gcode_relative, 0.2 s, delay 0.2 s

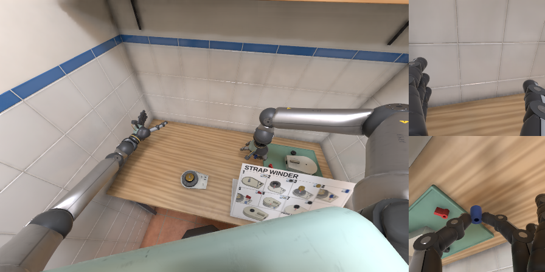R 470 -370 109, 11 -21 -97, 84 54 -2, 11, tips 0 -16 144, 23 83 143, 0 13 146, -23 79 145. L 764 171 204, 82 -58 3, -58 -81 -6, 126, tips 0 76 145, 23 -74 147, 0 -74 147, -23 -74 147. Camera 131 -15 767, 62 -11 -77, -18 -98 0

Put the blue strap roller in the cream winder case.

T1 G91 G1 X25.1 Y37.9 Z3.4 A-0.1 B0.2 C7.4 S0.2
T2 G91 G1 X-0.1 Y0.5 Z0.0
